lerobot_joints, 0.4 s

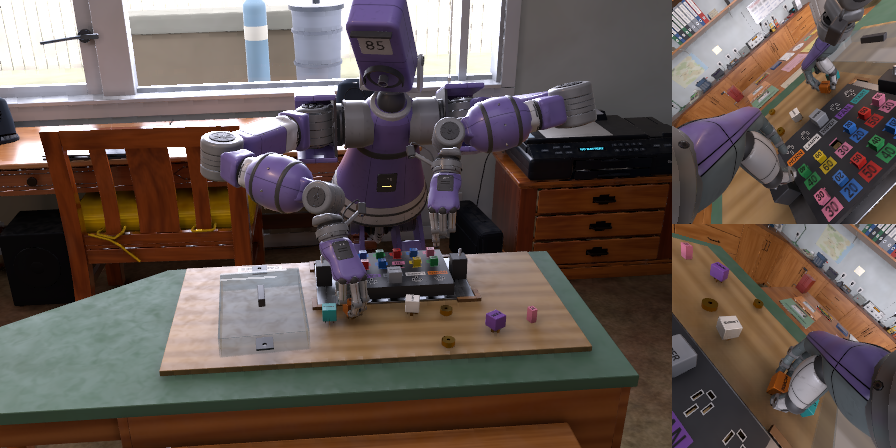R joints 125 48 -99 102 65 -55 46, 597 -145 891, 0 -1 -100, 95 31 0, 26, tips 15 23 125, 24 64 125, 6 64 125, -10 40 66. L joints 145 40 -105 132 65 -72 85, 456 53 964, 1 0 -100, -98 22 -1, 12, tips 15 -27 124, 15 -66 126, 7 -43 69, -10 -40 63. Torso joints 349. Base. Camera 1840 -243 1633, -91 5 -41, 7 100 -2
{"right_j1.pos": 125.3, "right_j2.pos": 47.6, "right_j3.pos": -99.2, "right_j4.pos": 101.9, "right_j5.pos": 64.8, "right_j6.pos": -54.9, "right_j7.pos": 45.6, "right_grip.pos": 27, "right_thumb_x.pos": 15.2, "right_thumb_y.pos": 22.8, "right_thumb_z.pos": 124.5, "right_index_x.pos": 24.1, "right_index_y.pos": 64.4, "right_index_z.pos": 124.9, "right_middle_x.pos": 6.4, "right_middle_y.pos": 63.6, "right_middle_z.pos": 125.4, "right_ring_x.pos": -10.2, "right_ring_y.pos": 40.4, "right_ring_z.pos": 66.0, "left_j1.pos": 145.0, "left_j2.pos": 40.5, "left_j3.pos": -104.7, "left_j4.pos": 132.2, "left_j5.pos": 65.2, "left_j6.pos": -72.5, "left_j7.pos": 85.2, "left_grip.pos": 13, "left_thumb_x.pos": 15.1, "left_thumb_y.pos": -27.2, "left_thumb_z.pos": 124.0, "left_index_x.pos": 15.4, "left_index_y.pos": -65.9, "left_index_z.pos": 125.6, "left_middle_x.pos": 6.8, "left_middle_y.pos": -43.2, "left_middle_z.pos": 69.2, "left_ring_x.pos": -9.9, "left_ring_y.pos": -40.1, "left_ring_z.pos": 62.8, "t1.pos": 349.4, "forward.pos": 0.0, "left.pos": 0.0, "turn_left.pos": 0.0}

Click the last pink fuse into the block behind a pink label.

{"right_j1.pos": 127.5, "right_j2.pos": 47.4, "right_j3.pos": -98.0, "right_j4.pos": 102.4, "right_j5.pos": 69.1, "right_j6.pos": -56.0, "right_j7.pos": 41.2, "right_grip.pos": 9, "right_thumb_x.pos": 16.0, "right_thumb_y.pos": 44.8, "right_thumb_z.pos": 119.1, "right_index_x.pos": 22.0, "right_index_y.pos": 52.9, "right_index_z.pos": 122.1, "right_middle_x.pos": 6.0, "right_middle_y.pos": 57.3, "right_middle_z.pos": 122.4, "right_ring_x.pos": -10.2, "right_ring_y.pos": 40.4, "right_ring_z.pos": 61.6, "left_j1.pos": 143.2, "left_j2.pos": 50.5, "left_j3.pos": -106.7, "left_j4.pos": 120.3, "left_j5.pos": 74.8, "left_j6.pos": -55.2, "left_j7.pos": 47.6, "left_grip.pos": 13, "left_thumb_x.pos": 15.3, "left_thumb_y.pos": -26.7, "left_thumb_z.pos": 123.8, "left_index_x.pos": 15.3, "left_index_y.pos": -66.4, "left_index_z.pos": 125.5, "left_middle_x.pos": 6.3, "left_middle_y.pos": -43.5, "left_middle_z.pos": 73.4, "left_ring_x.pos": -10.2, "left_ring_y.pos": -40.0, "left_ring_z.pos": 65.7, "t1.pos": 350.9, "forward.pos": 0.0, "left.pos": 0.0, "turn_left.pos": 0.0}
